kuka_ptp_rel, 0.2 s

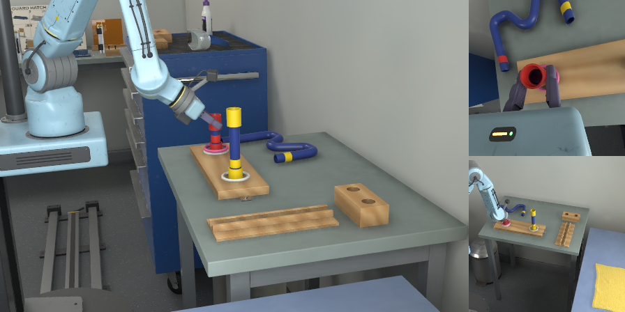R joints 53 35 6 136 -40 -48 -160, 441 -268 95, 77 -2 -64, -2 -100 0, 30. Torso joints 505. Base. Camera 142 -1644 461, 23 92 -30, 97 -25 -3

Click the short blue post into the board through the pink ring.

PTP_REL {A1 -0.27, A2 0.89, A3 -0.24, A4 -0.14, A5 0.81, A6 -0.57, A7 -0.66}
GRIP(20.7)
